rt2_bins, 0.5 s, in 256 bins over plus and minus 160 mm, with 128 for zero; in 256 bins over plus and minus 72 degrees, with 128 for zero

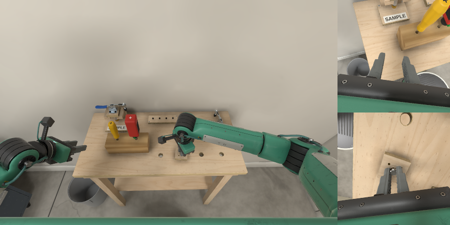R 480 -58 32, 0 1 -100, 90 43 0, 12. L 441 348 159, 56 -25 -79, -41 -91 0, 36. Base. Head 0 50. Camera 131 2 731, 64 0 -77, 0 -100 0

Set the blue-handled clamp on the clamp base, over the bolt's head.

0 128 128 131 128 128 128 186 128 128 128 128 128 128 171 128 128 128 128 128
